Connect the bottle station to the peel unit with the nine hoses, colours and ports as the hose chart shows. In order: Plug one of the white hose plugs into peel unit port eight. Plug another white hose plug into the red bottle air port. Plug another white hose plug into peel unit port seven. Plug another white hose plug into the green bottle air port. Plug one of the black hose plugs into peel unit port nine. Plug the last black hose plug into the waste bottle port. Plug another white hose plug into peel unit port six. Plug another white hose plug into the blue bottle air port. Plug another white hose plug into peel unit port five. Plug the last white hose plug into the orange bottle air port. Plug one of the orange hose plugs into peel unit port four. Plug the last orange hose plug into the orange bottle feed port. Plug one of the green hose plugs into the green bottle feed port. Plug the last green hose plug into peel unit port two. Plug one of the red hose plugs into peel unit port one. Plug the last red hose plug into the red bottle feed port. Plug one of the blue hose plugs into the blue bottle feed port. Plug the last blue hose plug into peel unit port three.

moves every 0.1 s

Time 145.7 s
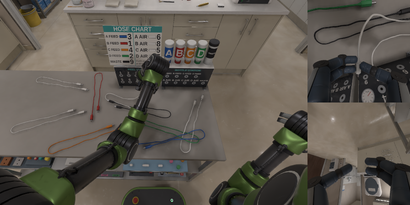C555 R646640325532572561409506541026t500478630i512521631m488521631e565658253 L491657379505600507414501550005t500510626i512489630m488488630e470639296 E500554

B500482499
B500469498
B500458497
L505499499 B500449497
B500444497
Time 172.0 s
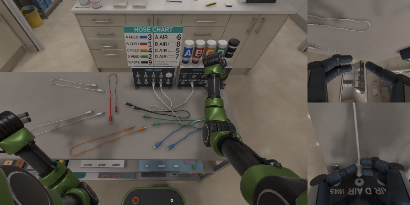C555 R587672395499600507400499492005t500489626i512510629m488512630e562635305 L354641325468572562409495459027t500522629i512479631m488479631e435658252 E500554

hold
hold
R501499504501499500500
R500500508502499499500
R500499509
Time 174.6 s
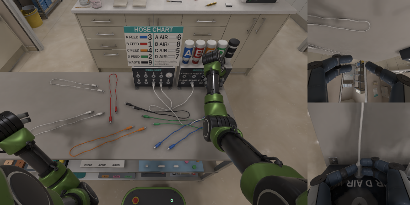C555 R587672401500600509400500491005t500489626i512511630m488512630e562631309 L354641325468572562409495459027t500522629i512479631m488479631e435658252 E500554

R500497500t500509494i500492495m500491495
R500496500t500498500i500502499m500501499
R500492499t500490503i500509501m500508501
R497479495500499500500t500488503i500510501m500509500
R491468489500498500500t500489503i500510501m500509500
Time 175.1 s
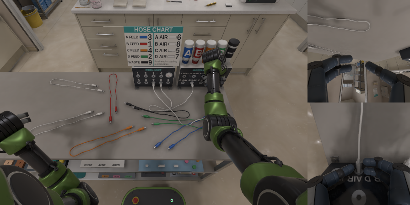C555 R587670401500600509400500491018t500482628i512517630m488517630e562631310 L354641325468572562409495459027t500522629i512479631m488479631e435658252 E500554

R473465484500493500500t500495501i500505500m500504500
R454470481500488501500t500499500i500501500
R438480480500483501500t500501500
R429488481500481500500
R426494482500480500500
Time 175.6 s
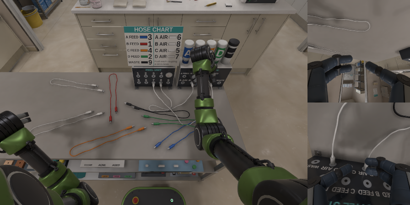C555 R567658394498600509404500473027t500477629i512521630m488521630e554636304 L354641325468572562409495459027t500522629i512479631m488479631e435658252 E500554

R425497483499480500500
R426498483499480501500
R426499483500480501500
R426500482500480501500
R426500482500479501500
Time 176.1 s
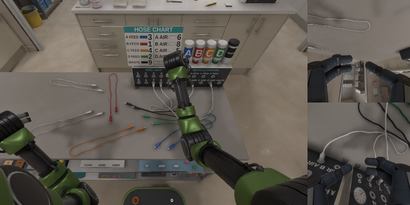C555 R534658387496600508416500445026t500478629i512521630m488521630e541640297 L354641325468572562409495459027t500522629i512479631m488479631e435658252 E500554

R426499482500480501500
R426499482500480501500
R426500482500480501500
R426501483500480501500
R427502483500480501500
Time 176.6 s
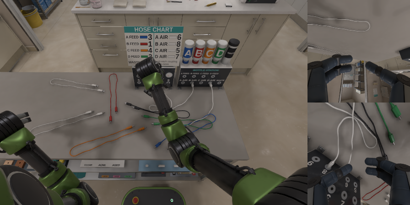C555 R498658379493600505440500420026t500478629i512521630m488521630e530640293 L355641325468572562409495459027t500522629i512479631m488479631e435658252 E500554

R427503483500480501500
R430506483500481501500
R435511484500482501500
R449520487500486501500
R464529491500490501500
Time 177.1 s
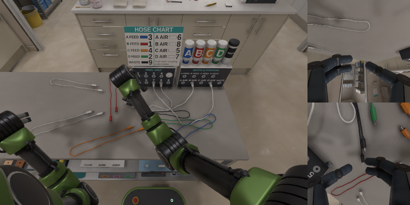C555 R470663372492600503462500407026t500478629i512521630m488521630e519637291 L355641325468572562409495459027t500522629i512479631m488479631e435658252 E500554

R482532495
R493529497501497501500
R499518498501499501500
hold
R501501499
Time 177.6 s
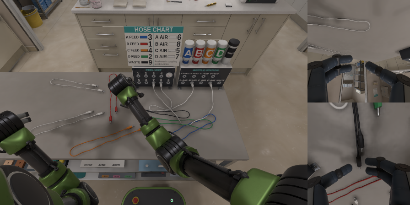C555 R466673371491600503466500406026t500478629i512521630m488521630e518638288 L355641325468572562409495459027t500522629i512479631m488479631e435658252 E500554

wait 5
R502498500
hold
hold
R501499499
hold
hold
R500505499t500502500i500499500m500499500
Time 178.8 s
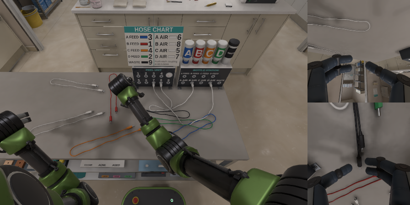C555 R466673372491600503466500406026t500478629i512521630m488521630e519639288 L355641325468572562409495459027t500522629i512479631m488479631e435658252 E500554

R498511499t500507496i500495498m500495498
R498516499t500503499i500498500m500498500
R499516499t500508496i500494498m500494498
R501515499t500500501i500499500m500499500
R501511499t500498502i500501501m500500501
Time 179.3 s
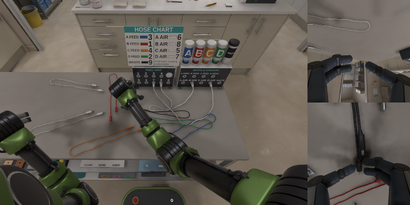C555 R466678372491600503466500406016t500484627i512517629m488517629e519639288 L355641325468572562409495459027t500522629i512479631m488479631e435658252 E500554

R501507499
Rt500497502
hold
Rm500501500
hold
Rt500503501i500496500m500496500
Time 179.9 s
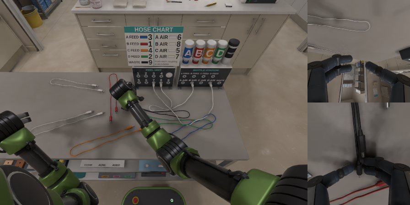C555 R466680372491600503466500406020t500481629i512518630m488518630e519639287 L355641325468572562409495459027t500522629i512479631m488479631e435658252 E500554

Rt500504501i500495500m500495500
R501501499t500504500
R501502498t500505500i500495500m500495500
R501503498t500505500i500495500m500495500
R501504498t500499500i500495500m500499500
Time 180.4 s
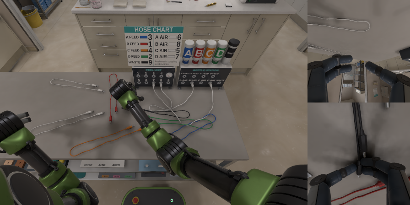C555 R466680372491600504466500406009t500487629i512512631m488513631e519639287 L355641325468572562409495459027t500522629i512479631m488479631e435658253 E500554

Rt500503498i500498498m500497498
R501505499t500510493i500493495m500492495
Rt500517488i500488493m500487492
Rt500518488i500487493m500485492
Rm500486492
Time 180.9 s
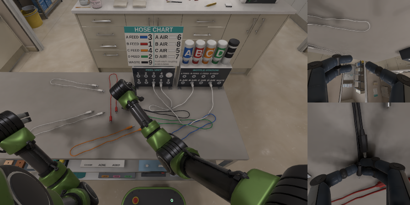C555 R466681372491600503466500406005t500489626i512511629m488512630e519639288 L355641326468572562409495459027t500522629i512479631m488479631e435658253 E500554

hold
R501500498i500486493
R501487498
R503470499500501500500
R508450502500504501500
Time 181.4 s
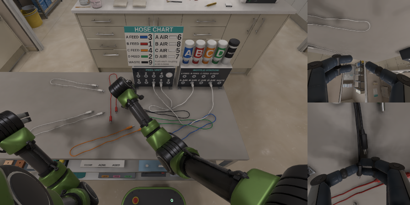C555 R466677371491600503466500406005t500490626i512511630m488512630e519639288 L355641325468572562409495459027t500522629i512479631m488479631e435658252 E500554

R517441504499509501500
R529445508498516501500
R541456512496523501500
R553471515495530502500
R560481518495534503500
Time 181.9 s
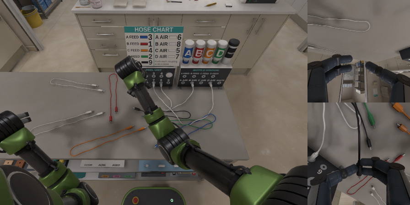C555 R481656376489599502438495421005t500490626i512511630m488512630e520635295 L355641325468572562409495459027t500522629i512479631m488479631e435658252 E500554

R566490519496537503500
R567496520496537504500
R567503519497537504500
R564510518497536504500
R558518517498533504500
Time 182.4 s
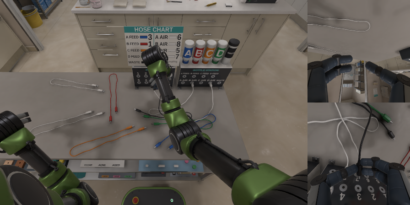C555 R509656385484599505407486467005t500490626i512511630m488512630e530633302 L355641325468572562409495459027t500522629i512479631m488479631e435658252 E500554

R550525517498528504500
R537531518499520503500
R525534519500513502500
R513530518500507500500
R506524514
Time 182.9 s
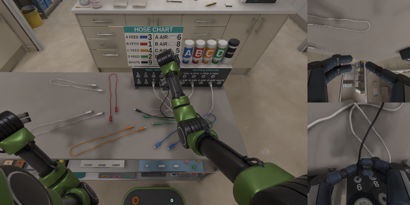C555 R522670394482598507402483491005t500490626i512511630m488512630e538632306 L354641325468572562409495459027t500522629i512479631m488479631e435658252 E500554

R502514509
R501507503
hold
hold
R501499503
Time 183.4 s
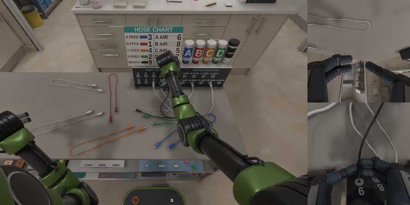C555 R522673395482598507402483491005t500490626i512511630m488512630e538631308 L354641325468572562409495459027t500522629i512479631m488479631e435658252 E500554

R502499507501499500500
R502499508
R501499507
R501499505
R501499504
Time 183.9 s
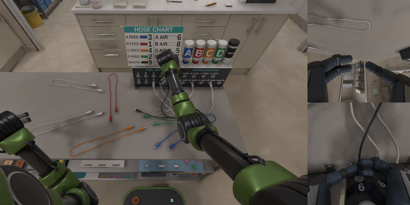C555 R523673399482598508402483490005t500490626i512511630m488512630e537628310 L355641325468572562409495459027t500522629i512479631m488479631e435658252 E500554

hold
hold
hold
R501498502499499500500
R501498504
R501498507
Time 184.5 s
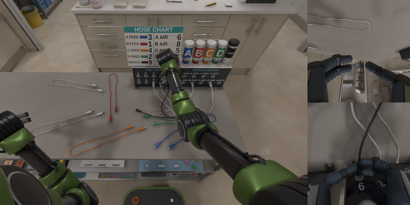C555 R523672399483598507402483490005t500490626i512511630m488512630e537627311 L354641325468572562409495459027t500522629i512479631m488479631e435658252 E500554

R501498510500500501500
R501498511
R501498513
R501498513
R501499511
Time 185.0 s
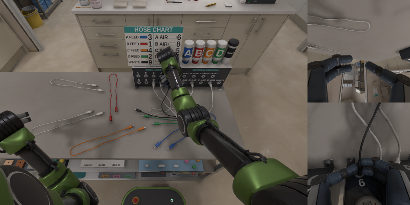C555 R523673403482598506402483490005t500490626i512512630m488512630e537624315 L354641326468572562409495459027t500522629i512479631m488479631e435658253 E500554

hold
R501498508
R501498505
R501498501
R501498498
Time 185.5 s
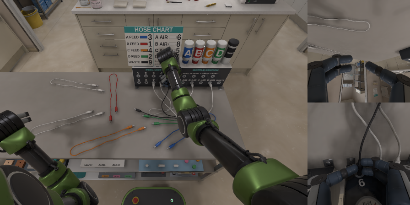C555 R523673403482598507402483490005t500490626i512512630m488512630e537624315 L355641326468572562409495459027t500522629i512479631m488479631e435658254 E500554

R501498495
R501498495
hold
hold
hold
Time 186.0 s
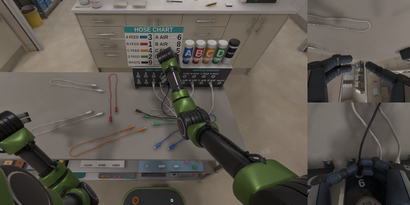C555 R523672401482598507402482490005t500490626i512511630m488512630e537626312 L355641325468572562409495459027t500522629i512479631m488479631e435658252 E500554

R501498498t500513491i500487492m500487492
R501498499t500504497i500496496m500495496
R501496499t500492502i500506499m500505499
R500492498t500488503i500509500m500508500
R499479494500499500500t500487503i500510501m500509500
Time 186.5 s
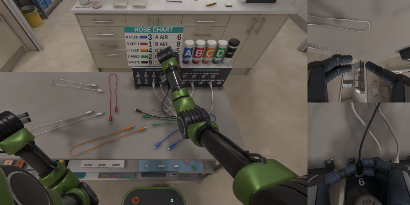C555 R523671401482598507402483490014t500484627i512515629m488516630e537625313 L355641325468572562409495459027t500522629i512479631m488479631e435658252 E500554

R496468488500497499500t500492502i500507501m500506501
R487465478500490498500t500498501i500503501
R477469470501483497500
R466479463501476496500i500499500
R459488459502471496500i500499500
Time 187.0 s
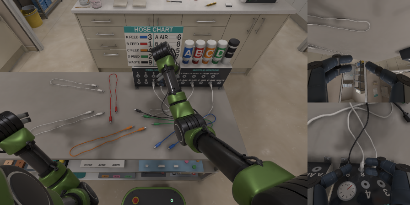C555 R515659392484599505405486473027t500478629i512522631m488521630e534630307 L354641325468572562409495459027t500522629i512479631m488479631e435658252 E500554

R452495455502466495500
R449498452503463495500
R448500451504462495500
R449502452504463496500
R454506456504467497500
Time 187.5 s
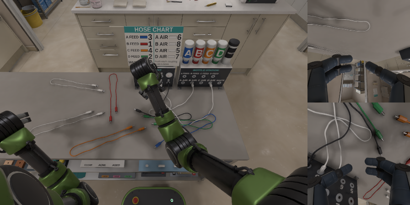C555 R493658372490599503432495427026t500478630i512521630m488521630e527640291 L355641325468572562409495459027t500522629i512479631m488479631e435658252 E500554

R460512462504471498500
R471523471503478499500
R480532480502485500500
R490534489501492500500
R496529495
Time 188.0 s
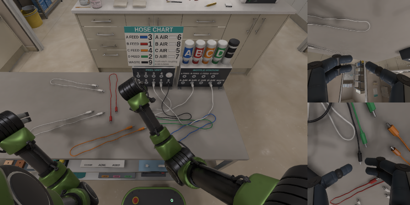C555 R481668360492600504459500409026t500478630i512521630m488521630e527647280 L355641325468572562409495459027t500522629i512479631m488479631e435658253 E500554

R500518498
hold
hold
hold
hold
R500504499500501500500t500502499i500499500m500499500
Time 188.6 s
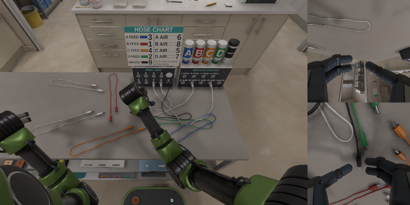C555 R480673360491600504459500409026t500478630i512521630m488521630e528648278 L355641325468572562409495459027t500522629i512479631m488479631e435658252 E500554

R499510500t500507496i500495498m500495498
R499515500500501501500t500502499i500498500m500498500
R500516500500501501500t500507497i500494498m500494498
R501514499t500500501i500499500m500499500
R501511499t500498502i500501501m500500501
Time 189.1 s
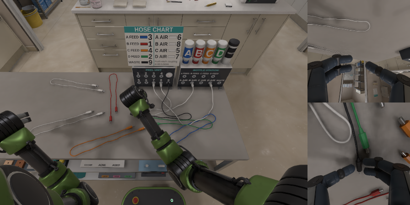C555 R480678360491599504458500409016t500484627i512517629m488517629e529648277 L355641325468572562409495459027t500522629i512479631m488479631e435658252 E500554

R501507499
R501503499
hold
Rm500501500
hold
Rt500504500i500496500m500496500
R501500499i500495500m500495500
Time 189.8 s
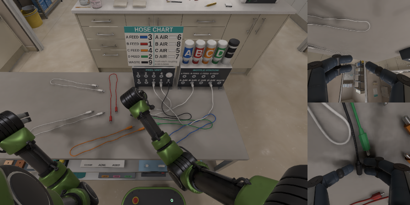C555 R480680360491599504458500409020t500481629i512518631m488518631e529649277 L355641325468572562409495459027t500522629i512479631m488479631e435658252 E500554

R501501499t500504500i500495500
R501502499t500504500i500495500m500495500
R501502499t500504501i500495500m500495500
R501503499t500502501i500495500m500499500
R501504499t500502499i500498499m500497499
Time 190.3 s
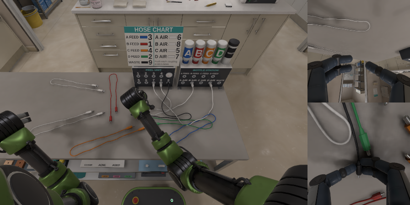C555 R480680361491599504458500409008t500486629i512511631m488512631e529649277 L355641326468572562409495459027t500522629i512479631m488479631e435658253 E500554

Rt500510493i500493495m500492495
Rt500516488i500488492m500486491
Rt500517487i500486492m500485491
Rt500517488
hold
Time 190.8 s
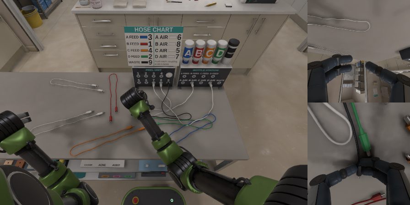C555 R480681361491599504458500409005t500489626i512511629m488512630e529649277 L355641326468572562409495459027t500522629i512479631m488479631e435658253 E500554

R501500499t500515490
R501486499
R503469499
R509449501500502500500
R518440503500504500500
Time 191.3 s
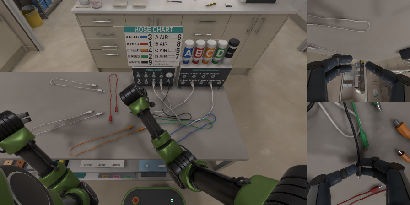C555 R481672360491599504457500410005t500489626i512511630m488512630e528648278 L355641325468572562409495459027t500522629i512479631m488479631e435658252 E500554

R532439507500508500500
R545444510500511500500
R555449512500513499500
R560453513499514499500
R563460514499515499500
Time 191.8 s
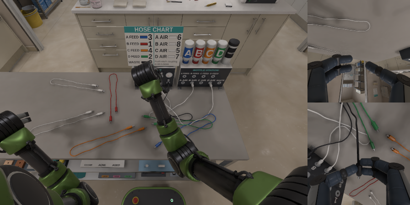C555 R499648365492599506444500417005t500489626i512511630m488512630e530644287 L355641325468572562409495459027t500522629i512479631m488479631e435658252 E500554

R567468515499517499500
R570480515500518499500
R573489515500518499500
R574495516500518499500
R575498516500518499500
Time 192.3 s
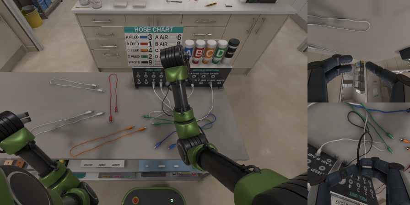C555 R530640372494600507424500435005t500489626i512511630m488512630e539641295 L355641325468572562409495459027t500522629i512479631m488479631e435658252 E500554

R574500517500518499500
R574500516500518499500
R574502516499518499500
R574504516500518499500
R572513516500518500500
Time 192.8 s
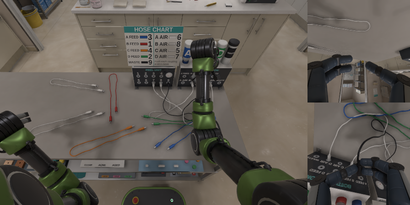C555 R559640379496600507410499456005t500489626i512511630m488512630e552639301 L354641325468572562409495459027t500522629i512479631m488479631e435658252 E500554

R569523515500517500500
R565533514500516500500
R561539514500515499500
R556542514500514499500
R549543515500512499500
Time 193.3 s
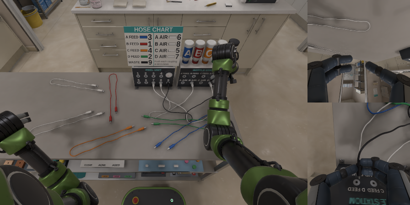C555 R590654387498600507402499481005t500489626i512511630m488512630e564637303 L354641325468572562409495459027t500522629i512479631m488479631e435658252 E500554

R537541516501509499500
R525538517501506499500
R513532517501504499500
R506526514
R501515509
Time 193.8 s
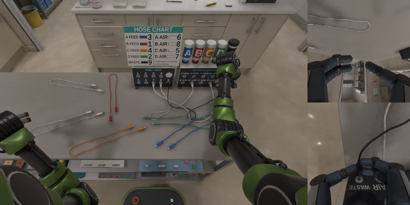C555 R601670394499600507400500491005t500489626i512511630m488512630e568633306 L354641325468572562409495459027t500522629i512479631m488479631e435658252 E500554

R500507504
hold
hold
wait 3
R499499499
hold
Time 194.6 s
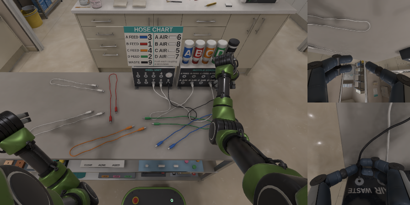C555 R601672395499600507400500491005t500489626i512511630m488512630e568633306 L354641325468572562409495459027t500522629i512479631m488479631e435658252 E500554

hold
hold
hold
R500500502
R501500505500499501500
R501500507
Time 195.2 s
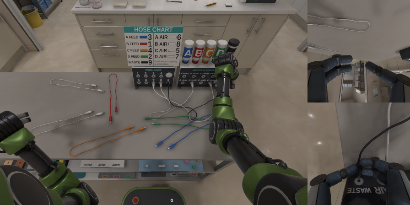C555 R601673396499600507400500491005t500489626i512511630m488512630e568633307 L354641325468572562409495459027t500522629i512479631m488479631e435658252 E500554

R501499507
R500499506
R500499504
hold
hold
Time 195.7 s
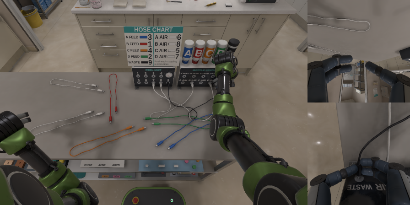C555 R601673399499600507400499490005t500490626i512511630m488512630e568630309 L354641325468572562409495459027t500522629i512479631m488479631e435658252 E500554

hold
R500499502500500499500
R500498505
R500498508
R500498510
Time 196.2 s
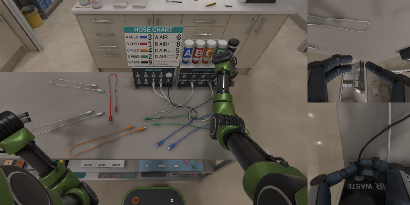C555 R601672400499600507400500490005t500490626i512511630m488512630e568629311 L354641325468572562409495459027t500522629i512479631m488479631e435658253 E500554

R500499511
R500498512
R500498513
R501499511
hold
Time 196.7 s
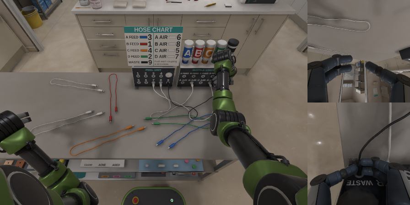C555 R601673403499600507400500491004t500490625i512511630m488512630e569627314 L354641326468572562409495459027t500522629i512479631m488479631e435658254 E500554

R501498508
R501498505
R500498501
R500498498
R500498495
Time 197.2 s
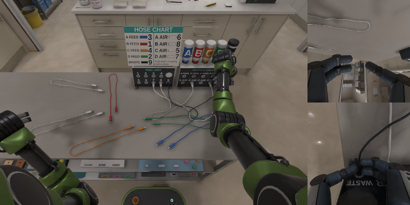C555 R601673402499600507400500490004t500490625i512511630m488512630e568628312 L354641326468572562409495459027t500522629i512479631m488479631e435658253 E500554

hold
hold
hold
R499498498t500514491 L503501503499493499500
R499498500t500509495i500491495m500490494 L507503510498485498500
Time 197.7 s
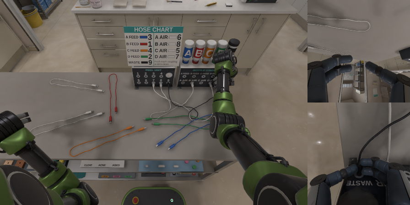C555 R601672401499600507400500490004t500490625i512511630m488512631e568629310 L354641325468572562409495459027t500522629i512479631m488479631e435658252 E500554

R500496500t500497501i500502499m500501498 L511505517497476498500
R500492499t500489504i500509501m500508500 L513506521497471497500
R502480493501500500500t500488504i500510501m500509500 L515506524496467496500
R504469485502501500500t500490503i500509501m500509501 L517507528497465496500
R512463471505504500500t500496501i500504500m500504500 L522509533501466503500
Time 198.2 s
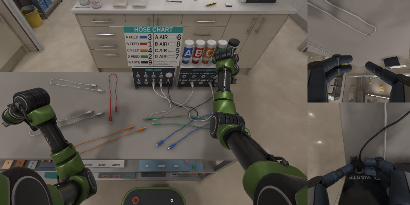C555 R602667399500600508400500491024t500478630i512520631m488520631e568629310 L360644334449577539435496424027t500523629i512479631m488479631e432655266 E500554

R521465457509507500500 L526511538506470511500
R530471445513510499500 L528512540516478513500
R536478438515511499500 L528511540526484511500
R538482435516512498500 L523510533533489503500
R538483434516513498500 L517509526536491496500
